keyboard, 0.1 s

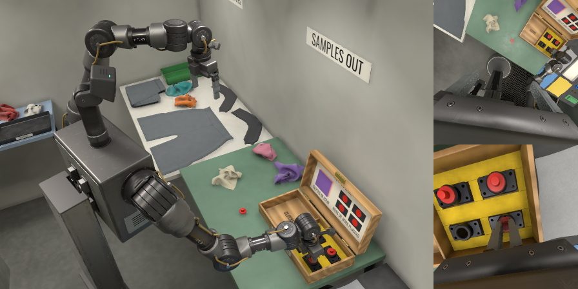R 253 1321 937, 16 98 7, 38 0 -93, 14. L -106 696 1217, 0 100 0, 65 0 -76, 110. Base. Camera 1376, -6 61 79, 100 9 0

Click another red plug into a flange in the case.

R> f1 z17
